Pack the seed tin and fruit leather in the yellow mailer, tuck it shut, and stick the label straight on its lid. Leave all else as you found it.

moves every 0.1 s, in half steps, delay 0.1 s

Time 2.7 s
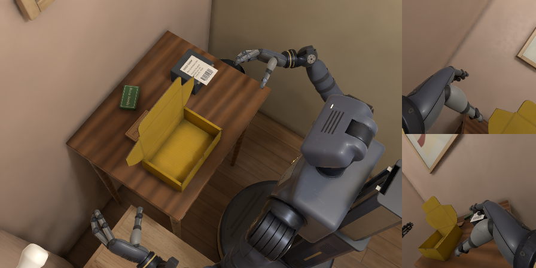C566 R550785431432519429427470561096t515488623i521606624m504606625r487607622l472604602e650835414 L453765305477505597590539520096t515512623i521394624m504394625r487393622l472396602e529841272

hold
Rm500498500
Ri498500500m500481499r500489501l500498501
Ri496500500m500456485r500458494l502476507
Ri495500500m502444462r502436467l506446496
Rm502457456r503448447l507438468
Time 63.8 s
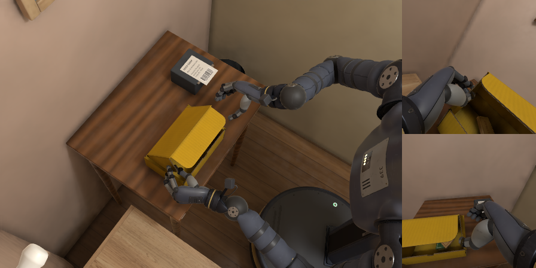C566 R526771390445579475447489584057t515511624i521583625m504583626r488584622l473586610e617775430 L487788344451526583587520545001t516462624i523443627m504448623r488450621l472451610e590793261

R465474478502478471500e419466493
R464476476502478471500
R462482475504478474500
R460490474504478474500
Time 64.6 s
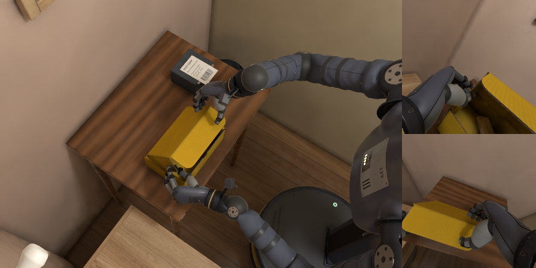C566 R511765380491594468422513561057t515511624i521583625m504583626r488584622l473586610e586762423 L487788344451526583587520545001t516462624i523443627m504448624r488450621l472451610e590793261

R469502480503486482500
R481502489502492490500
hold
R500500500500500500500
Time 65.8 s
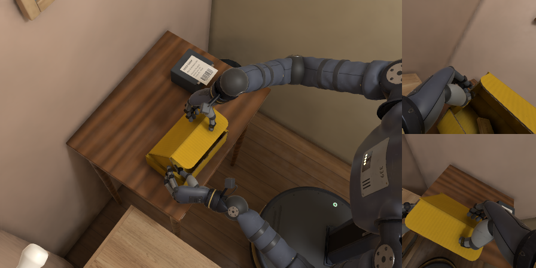C566 R508770376507595469421525556057t515511624i521583625m504583626r488584622l473586610e580759418 L487788344451527583587520545001t517461624i522443627m504448624r488451620l472451610e590793262

Lt499505500i501496500m500495501r500495500l500495500
Lt499508500i500490499m500491501r500489500l500487500
L510500491500502500500t499508500i499492499m500491501r500488501l500484500
L526500476500504500500t499505500i499495499m500493501r500490501l500488500
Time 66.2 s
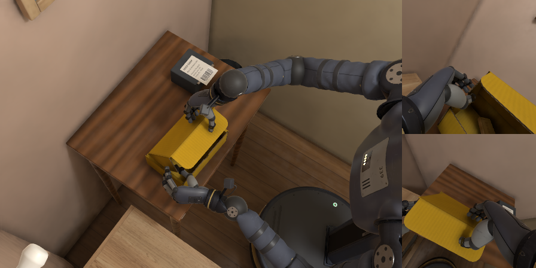C566 R508771376507595469421525556058t515510624i521583625m504583626r488584622l473586610e581760418 L487789344452527583587520544015t516468624i523436627m504441625r488442621l472442610e589792261

R503504497504500506500t500504500i500499500m500499500r500498500l500498500 L532496454500506500500i499500499l500494500
R508510495513502516500t500511499i500495499m500497499 L521484437500506500500m500498500r500498500e503486418
R512516492517502523500t501520498i500490499m500494499r500497500l500497500 L506476434t500497500i499502500m501500500r500504500l500504500e492480420
R512520490517500523500t501519497i500491499r500494500l500495500 L496478447t500489498i499506499m500503499e490480441
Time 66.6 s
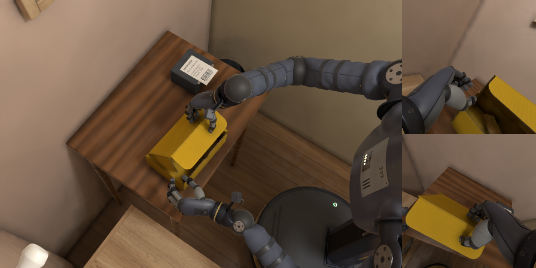C566 R508772376500597475420515558050t515515624i521580625m504581625r488582622l473584610e582761419 L492786333455527585589520541022t515472624i522434625m504435625r488435622l472433610e592791249

R512522492518498522500t500496501i500502501m500499501r500498500l500499500 L492482459t500497500i499503500m500503500r500503500
R512522492516500521500t499490501m500499500 L491482462t500494499i500504499m500502500r500501500
R512522492515500523500i500504501m500498500r499500500l500501500 L492486469498502506500t502484494i500509497m500504498
R512522492515500523500t499493500i500501500 L496492483498504512500t500498500i500502500m500501500
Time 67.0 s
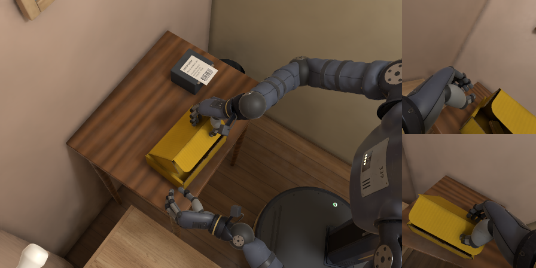C566 R510776374483598486419494558049t515515624i521579626m504580625r488580622l473582610e587765421 L490782324455527585589520541011t515465623i521439625m504438625r488439622l472437610e590787238

R512524492517500523500i500499500e522512510 L496498494496506516500t501489496i500506498m500504499
R512524492517500523500t500505500i500497500r500495500l500495500 L496498499496508518500t499507502i500497501m500498501
R508522495518500522500t500510500i500496500 L496500500494508517500t500494498i500504499m500502500
R505516498514500520500t500510499i500497499 L496500500494506515500t499510503i500496502m500499501
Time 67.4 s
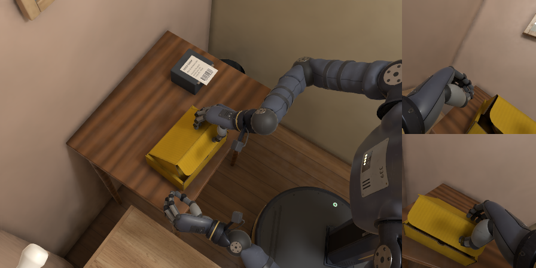C566 R512780373467594498422474556050t516513624i521578626m504578625r487577622l473579610e592768422 L490781323456525586588532535001t516458621i521443624m504440624r488439622l472437610e591788238

R503514499513500518500t500509499i500497499m500499500l500497500 L495500502494506515500
R501514498513500518500i500497499m500497500l500497500 L493498502494508515500
R500516500514500520500i500497500 L490498505491510518500
R500518500518500526500i500497500m500497500r500497499l500498500 L486498508488512526500t500502501
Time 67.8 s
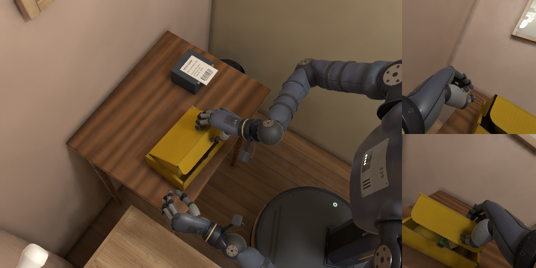C566 R512782373454589507426458553042t515519624i521575625m504577625r487576622l472575610e595770422 L489781323458524588585543529010t515465624i521440625m504440625r488439622l472437610e593789240

R500522500520500527500i500497500 L484500513487516529500
R506532496520500527500t500504500i500497500m500498500l500498500e518514498 L483500517485518529500
R508536495517500523500t500504500i500497500m500497500e515512495 L480498518483518528500
R508534495513500518500t500504500i500497500 L478498519483518528500
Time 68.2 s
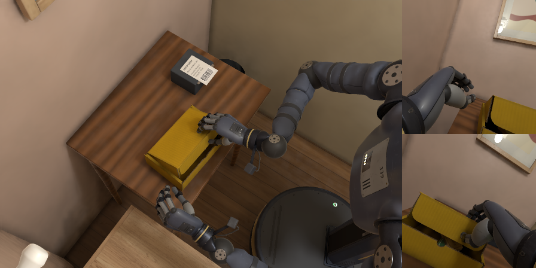C566 R513786372438576519436437545038t516521624i521574625m504575625r487574621l472573610e599773422 L486781326464525590577563513012t515467625i521440625m504440625r488439622l472437610e591791247

R508524495504500506500t500502500i500499500m500499500 L477498521483518528500
R506514496493502491500t500500499i500501500m500501500r500501500l500501500 L477498521481518527500e456488522
R505504498485502477500t500499500l500502500 L479494522480520525500e451482516
R505498498481500471500t500499500i500502500m500502500r500502500l500503500 L479492522478520524500e446476507
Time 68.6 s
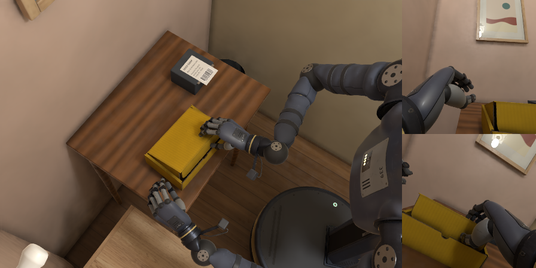C566 R514790371438576519437437546042t516519624i521575625m504576626r487576621l472573610e600774421 L481780331471530591562578494012t515467625i521440625m504440625r488439622l472437610e582789253

R505496498479500471500t500501500i500500499m500500499r500499500l500502500 L480492520479520522500e442470500
R506496496480500473500t500499500i500501500m500501500r500501500l500502500 L480490520477520521500
R506496496485500477500t500492500i500507500m500506499r500507500l500511500 L480486520474520518500
R506498496489500483500t500490500i500510500m500509499r500511500l500513500 L480484520473520515500
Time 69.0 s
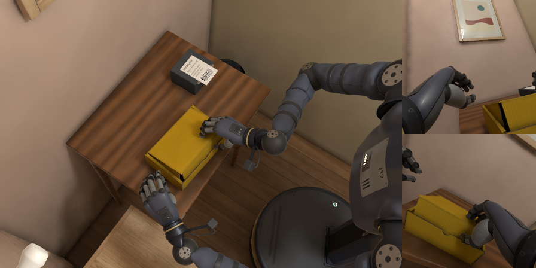C566 R516789370455589507426458553044t516519624i521576625m505580625r487578621l472576610e599773421 L477779335479541589546584472012t515467625i521440625m504440625r488439622l472437610e570783254

R506504496491500490500i500507500l500510499 L479484522471518515500
R507508494495500496500t500492500i500507500m499508500r500507500l500506499 L480484525469518514500
R510514495t499493500i500505500l500504499 L482482525470518512500
R511524493t499494500i500506500m499504501r500503500l501503499 L483480523470518512500
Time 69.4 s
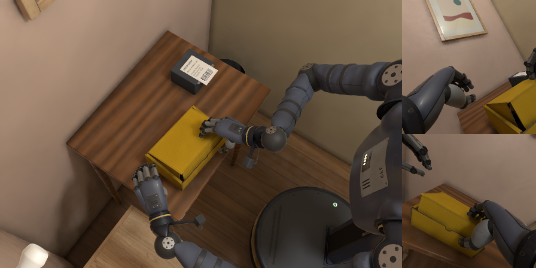C566 R518790369461592502424466555066t516508624i521587625m504591624r487590621l472589609e598774421 L473776340485558580531580448012t515467625i521440625m504440625r488439622l472437610e557772253

R508528495t500496500i500504500r500502500l501503499 L485482524468516511500
R508528495 L486482527469516510500
R505528498500500500500m500499501 L489484524471514508500
R503528499501500503500t500499500i500499500e506502502 L493486519478510507500
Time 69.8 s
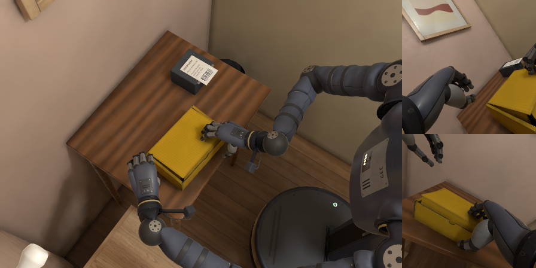C566 R520795367461592502424466555075t515503624i521592625m504595625r487593621l473593608e601775420 L470773345489574567518568429012t515467625i521440625m504440625r488439622l472437610e546760256

R503526499503500503500m500497501 L496492509486506503500
R503522499503500503500r500499500 L499496504
R501518498m499496500
R500512500
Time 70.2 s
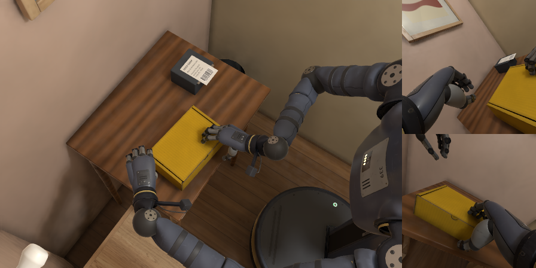C566 R520800367458591504424463554076t515502624i521591625m504595626r487592621l473593608e602776420 L469771346490579561513561422012t515467625i521440625m504440625r488439622l472437610e541754258

R503498499500500500500m500495500
R505482498m500494500
R506466496
R507456494m500499500
